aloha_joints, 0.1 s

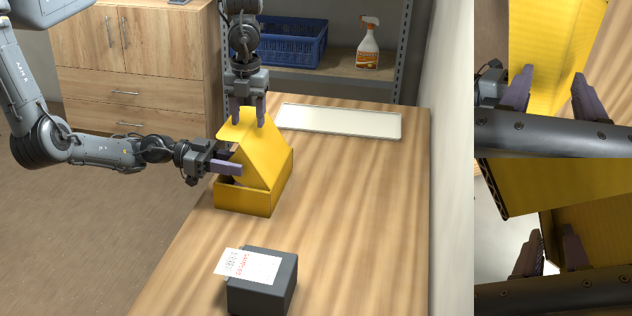R joints 22 13 -93 74 83 -23 33, 497 -59 128, 100 -5 -4, 5 100 3, 28. L joints 90 11 -108 86 -71 0 74, 491 33 199, 3 0 -100, 100 -1 3, 52. Torso joints 561. Base. Camera 809 -1057 784, -26 81 -52, 96 29 -2
[1.572, 0.199, -1.894, 1.494, -1.238, -0.004, 1.285, 0.55, 0.383, 0.229, -1.616, 1.289, 1.444, -0.400, 0.568, 0.30, 0.561, 0.000, 0.000, 0.000]

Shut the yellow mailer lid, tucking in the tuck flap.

[1.573, 0.201, -1.891, 1.502, -1.240, -0.005, 1.290, 0.55, 0.294, 0.241, -1.557, 1.367, 1.456, -0.317, 0.486, 0.30, 0.559, 0.000, 0.000, 0.000]
